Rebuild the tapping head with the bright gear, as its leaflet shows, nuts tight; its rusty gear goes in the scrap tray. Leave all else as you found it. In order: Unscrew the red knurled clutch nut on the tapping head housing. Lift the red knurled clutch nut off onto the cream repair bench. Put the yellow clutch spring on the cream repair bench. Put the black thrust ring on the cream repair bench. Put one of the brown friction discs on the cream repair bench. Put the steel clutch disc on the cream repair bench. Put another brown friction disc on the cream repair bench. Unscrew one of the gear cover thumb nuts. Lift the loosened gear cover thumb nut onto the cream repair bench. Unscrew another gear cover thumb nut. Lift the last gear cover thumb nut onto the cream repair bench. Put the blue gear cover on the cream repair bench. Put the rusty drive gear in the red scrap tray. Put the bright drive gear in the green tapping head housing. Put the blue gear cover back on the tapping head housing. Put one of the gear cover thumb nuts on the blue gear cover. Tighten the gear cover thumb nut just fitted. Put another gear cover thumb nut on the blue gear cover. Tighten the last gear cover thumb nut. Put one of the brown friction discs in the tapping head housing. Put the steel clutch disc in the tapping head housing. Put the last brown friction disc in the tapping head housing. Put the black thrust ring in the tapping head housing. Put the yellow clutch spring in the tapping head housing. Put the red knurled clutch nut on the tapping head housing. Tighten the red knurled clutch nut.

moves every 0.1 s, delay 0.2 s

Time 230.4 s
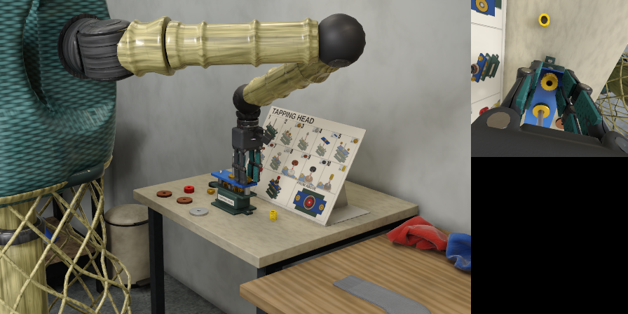C517 R508651707500600500424500436034e557541610

R499499500500448500500e499492506
R500499501500448500500
R500500500500449500500e499493506
R500500500500449500500
R499500500500448500500e500491504
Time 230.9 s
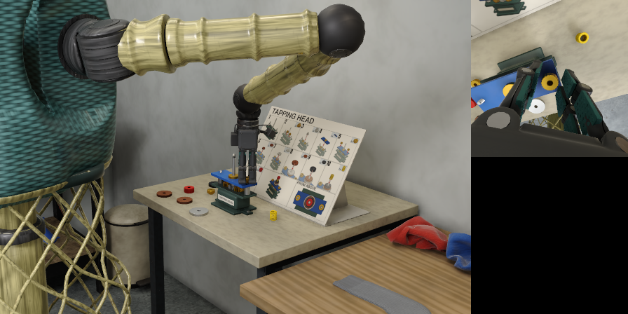C517 R508651707499600500512500401034e556536612

R499499500500448500500e499493506
R499499500500449500500e499492506
R500500500500449500500e499491506
R500500500500464500500
R500500501500485500500
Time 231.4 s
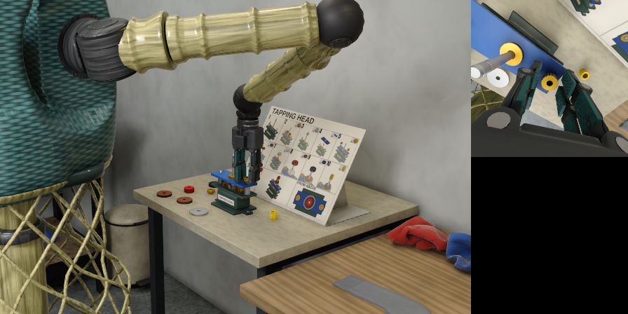C517 R508651707499600500584500446034e556531615

hold
R499499500500500500466
hold
R500500500
hold
